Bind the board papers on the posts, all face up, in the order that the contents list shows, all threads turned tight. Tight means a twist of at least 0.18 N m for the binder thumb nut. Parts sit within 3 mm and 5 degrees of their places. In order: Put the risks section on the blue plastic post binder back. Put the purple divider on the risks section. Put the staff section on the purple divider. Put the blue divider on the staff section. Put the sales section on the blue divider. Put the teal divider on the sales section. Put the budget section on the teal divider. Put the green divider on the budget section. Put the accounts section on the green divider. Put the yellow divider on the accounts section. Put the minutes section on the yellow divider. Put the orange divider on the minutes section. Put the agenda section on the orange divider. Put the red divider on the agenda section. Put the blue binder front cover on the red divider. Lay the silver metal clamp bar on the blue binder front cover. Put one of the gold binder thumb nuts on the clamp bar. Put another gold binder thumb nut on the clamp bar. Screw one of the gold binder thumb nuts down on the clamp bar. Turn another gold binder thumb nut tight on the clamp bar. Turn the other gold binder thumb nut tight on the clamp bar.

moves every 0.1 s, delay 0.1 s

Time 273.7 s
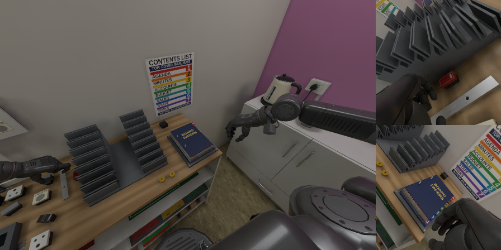C542 R554602341500600500419500559013t515533624i521561625m504561626r487561621l473563609e631546275 L361638317488599512428500430017t517476607i517430607m506457574r490460566l479461560e371575226

L499517500
L499514500
L500511500
L500507500
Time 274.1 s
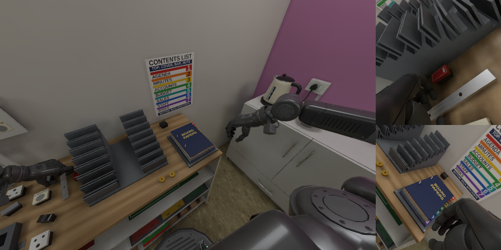C542 R554602341500600500419500559013t515533624i521561625m504561626r487561621l473563609e631546275 L361645317488599512429500429017t517476607i517430607m506457574r490460566l479461560e372578227

hold
hold
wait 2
L499500500
L499501500
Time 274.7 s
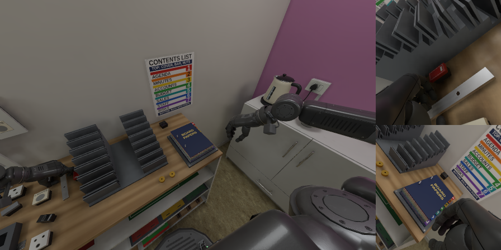C542 R554602341500600500419500559013t515533624i521561625m504561626r487561621l473563609e631546275 L361646318488598512429500429017t517476607i517430607m506457574r490460566l479461560e373579227

hold
L500501500t500495500i500504501
hold
L500500500t501496500i501505500
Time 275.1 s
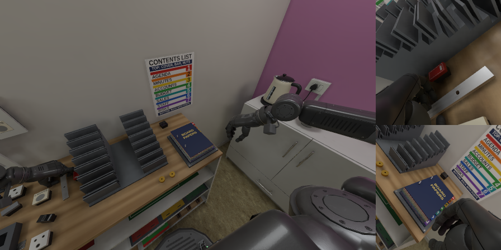C542 R554602341500600500419500559013t515533624i521561625m504561626r487561621l473563609e631546275 L361646318488598513429500430014t517473607i517432608m506457574r490460566l479461560e373580227

Li501505500
Li500505500
Lt500499500i500505500
Lt500497500i499500500
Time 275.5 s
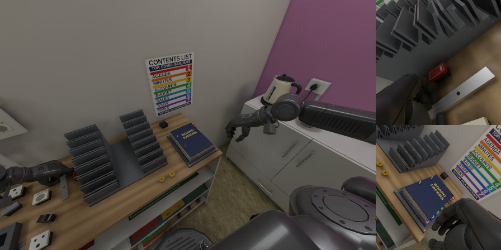C542 R554602341500600500419500559013t515533624i521561625m504561626r487561621l473563609e631546275 L361646318488599512429500429009t518471607i518437608m506457574r490460566l479461560e373580227

Lt500498499i501502499m500500499r500500499l500500499
Lt500495497i501506497m500500497r500500497l500500497
Lt501493496i502509496l501500497
L500501500m500500497r500500497
Lt501491497i502510496m500500497r500500497l501499497
Li501510496m500500497
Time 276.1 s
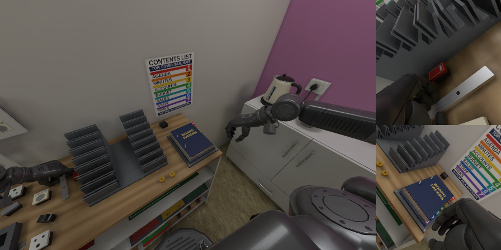C542 R554602341500600500419500559013t515533624i521561625m504561626r487561621l473563609e631546275 L361646318488598512429500429007t518469606i518438607m506457571r490460563l479461557e373580227

Lm500500497r500500497l500500498
Lt500491496m500500497r500500497l500500498
hold
Lm500500497r499499498l500499498
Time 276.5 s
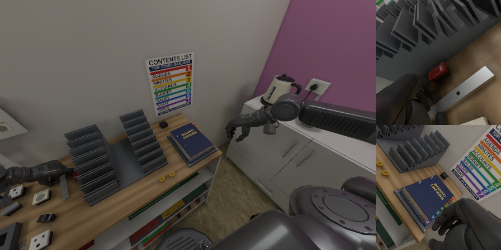C542 R554602341500600500419500559013t515533624i521561625m504561626r487561621l473563609e631546275 L361646318488598513429500430007t518469607i518438608m506456567r491460559l479460554e373580228

hold
hold
L500498500m500499498r500499499l500499499
L500496500
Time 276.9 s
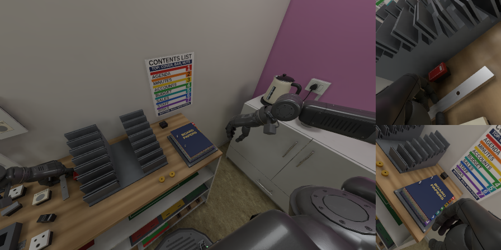C542 R554602341500600500419500559013t515533624i521561625m504561626r487561621l473563609e631546275 L361646318488598513429500430007t518469606i518438608m506456564r490459557l479459552e373580228

L499492501
L499487501t501493497i502509496r500499499
L500483500t500496498i501506497
L500480500t500497498i501505497r500499499
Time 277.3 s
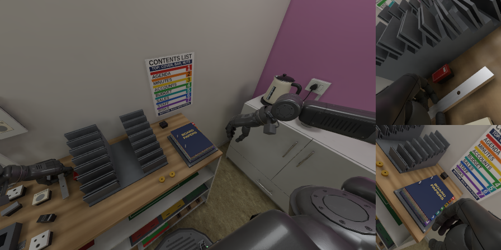C542 R554602341500600500419500559013t515533624i521561625m504561626r487561621l473563609e631546275 L361643318488598512429500430007t518469607i518438608m506455563r490458556l478458551e372579227

L500479500t500496498i501506497
L501478500t500495497i501507496
L504475501t500494497i501508496
L508470503t500493497
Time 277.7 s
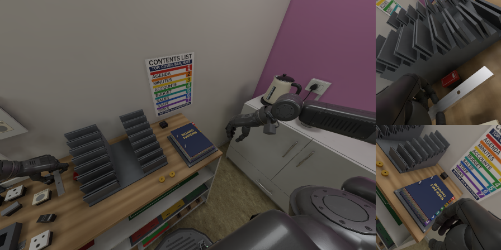C542 R554602341500600500419500559013t515533624i521561625m504561626r487561621l473563609e631546275 L361635318488598512429500430007t518469606i518438608m506455563r490458556l478458551e371576225

L514463505t500492496i502510495
L519456506e496482498
L523451507e496479501
L525451508
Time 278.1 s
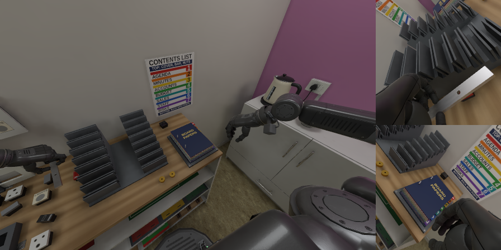C542 R554602341500600500419500559013t515533624i521561625m504561626r487561621l473563609e631546275 L367619320488598513429500429007t518469606i518438608m506455563r490458556l478458551e370570224

L528453510500501500500
L530459511
L536469513500501500500
L542481514500501500500
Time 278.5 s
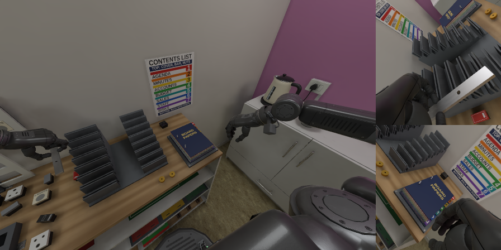C542 R554602341500600500419500559013t515533624i521561625m504561626r487561621l473563609e631546275 L379602324487598513429500430007t518469606i518438608m506455563r490458556l478458551e369564226

L548492516500502499500
L551499517500502499500e505498521
L553504518
L553505518500501500500
